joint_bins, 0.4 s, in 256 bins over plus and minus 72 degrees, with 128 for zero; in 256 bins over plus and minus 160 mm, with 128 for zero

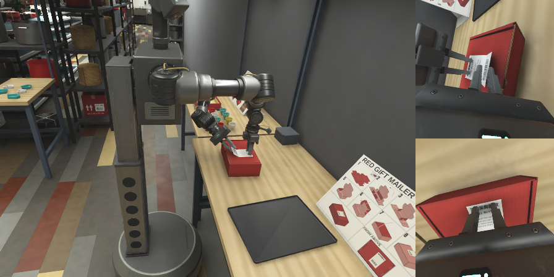R joints 90 -7 -124 77 -57 6 -1, 508 4 93, 1 0 -100, -3 -100 0, 28. L joints 46 27 -115 121 48 -57 -31, 415 14 104, 65 -52 -55, -64 2 -77, 13. Torso joints 836. Base. Camera 77 -1100 787, 15 86 -48, 99 -14 6

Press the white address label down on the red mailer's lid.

130 129 130 134 127 126 132 65 123 134 128 140 141 127 110 30 129 128 128 128
